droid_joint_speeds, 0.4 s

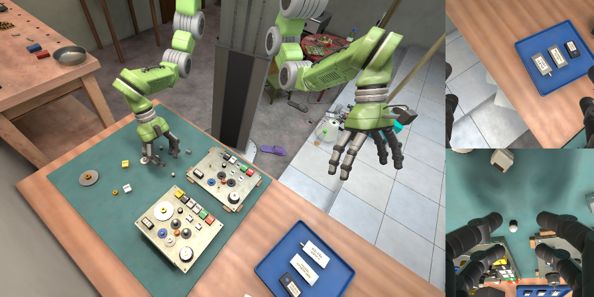R joints -5 -2 48 70 67 -127 -98, 555 -63 910, 18 39 -90, -90 43 0, 32, tips 19 -24 147, 18 24 146, -18 24 146, -18 -24 147. L joints 32 -17 83 74 42 -124 135, 509 469 1121, 53 36 -77, 56 -83 0, 126, tips 18 74 147, 18 -74 147, -18 -74 147, -18 74 147. Torso joints 713. Base. Camera 886 219 1518, -58 -16 -80, -35 93 8

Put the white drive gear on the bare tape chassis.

[0.35, 0.12, -0.07, -0.13, 0.09, -0.04, -0.24, 0.75, 0.000, 0.000, 0.000, 0.000, 0.000, 0.000, 0.000, 0.000, 0.000, 0.000, 0.000, 0.000, 0.00, 0.00, 0.00, 0.00, 0.00, 0.00, 0.00, 0.00, 0.000, 0.000, 0.000, 0.000, 0.000, 0.000, 0.000, 0.000, 0.000, 0.000, 0.000, 0.000, 0.000, 0.000, 0.000, 0.000]
